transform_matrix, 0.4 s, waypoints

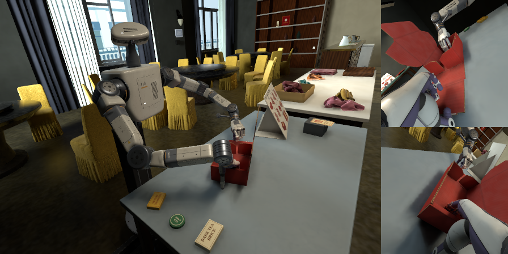R 588 -105 18, 2 -5 -100, -8 100 -5, 96, tips 15 -12 123, 21 106 124, 2 116 123, -13 107 122, -28 103 103. L 522 263 8, 16 -27 -95, -47 82 -31, 27, tips 16 -18 106, 16 -76 108, 7 -44 74, -10 -40 66, -22 -39 60. Base. Camera 830 -783 597, -47 79 -40, 87 48 -8
right matrix: -0.997 -0.077 0.020 0.588 -0.077 0.996 -0.046 -0.105 -0.017 -0.048 -0.999 0.018; gripper: 0.096; thumb: 0.015 -0.012 0.123; index: 0.021 0.106 0.124; middle: 0.002 0.116 0.123; ring: -0.013 0.107 0.122; little: -0.028 0.103 0.103
left matrix: -0.867 -0.474 0.155 0.522 -0.499 0.825 -0.266 0.263 -0.002 -0.308 -0.951 0.008; gripper: 0.027; thumb: 0.016 -0.018 0.106; index: 0.016 -0.076 0.108; middle: 0.007 -0.044 0.074; ring: -0.010 -0.040 0.066; little: -0.022 -0.039 0.060
base: 0.000 0.000 0.000

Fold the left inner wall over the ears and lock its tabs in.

right matrix: -0.997 -0.076 0.005 0.587 -0.076 0.992 -0.103 -0.105 0.003 -0.103 -0.995 0.003; middle: 0.002 0.107 0.126; little: -0.028 0.104 0.103
left matrix: -0.867 -0.469 0.167 0.528 -0.498 0.816 -0.295 0.236 0.002 -0.340 -0.941 0.038; gripper: 0.028; thumb: 0.017 -0.017 0.106; index: 0.016 -0.077 0.108; little: -0.021 -0.039 0.060
